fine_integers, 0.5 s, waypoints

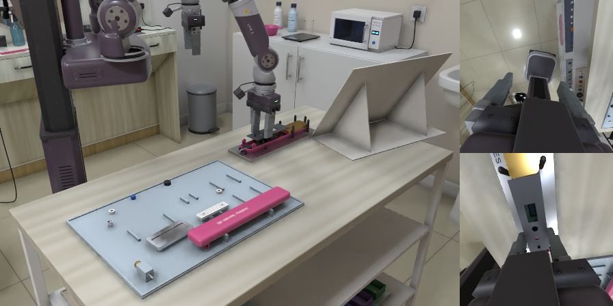R 433 -299 59, -3 -1 -100, 38 -93 -1, 45. L 333 108 236, 0 0 -100, 0 -100 0, 94. Base. Camera -70 -1414 572, 30 85 -43, 94 -34 0
43334,-29887,5948,-30820,-6046,462,4544,33284,10814,23563,-31410,3,26,9400,0,0,0

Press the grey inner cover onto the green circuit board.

43407,-29954,5472,-30819,-6178,396,3516,33365,10796,23531,-31414,1,15,9400,-22,-12,3
